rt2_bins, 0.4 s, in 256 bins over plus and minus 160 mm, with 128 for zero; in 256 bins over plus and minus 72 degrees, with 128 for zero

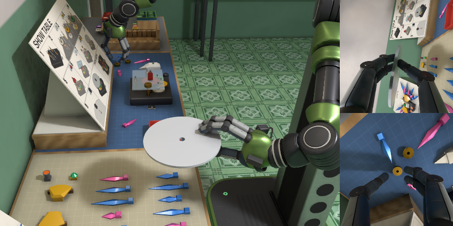R 615 -362 40, 0 0 -100, -90 43 0, 32, tips 0 -25 145, 12 24 146, -12 24 147. L 384 335 177, 88 -45 17, 15 -8 -98, 0, tips 0 9 144, 12 -7 146, -12 -6 146. Base. Camera 528 928 625, -9 -83 -56, -100 9 2

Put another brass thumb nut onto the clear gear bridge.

0 128 128 125 128 128 128 190 128 128 128 128 128 128 128 128 128 128 128 128 128 128 128 255 128 128 128 128 128 128 128 128 128 128 128 128
